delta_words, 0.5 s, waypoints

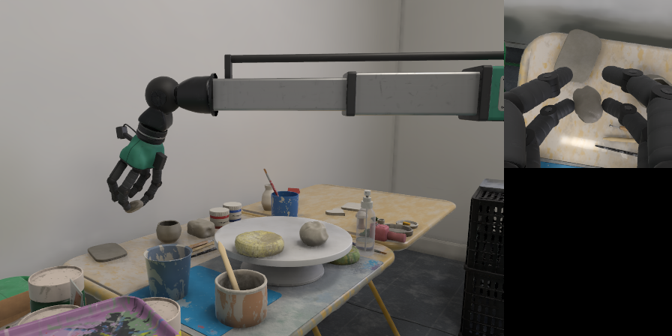R -268 205 875, -38 90 21, 49 0 87, 27, tips 18 -22 147, 18 21 146, -18 22 147, -18 -22 147. Camera 337, 0 16 99, 100 0 0

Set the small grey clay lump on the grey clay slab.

R left 71 up 3 away 19 tipaway 1 ccw 5 tipleft 1 close 1t500500499i500500500m500498500r500503499
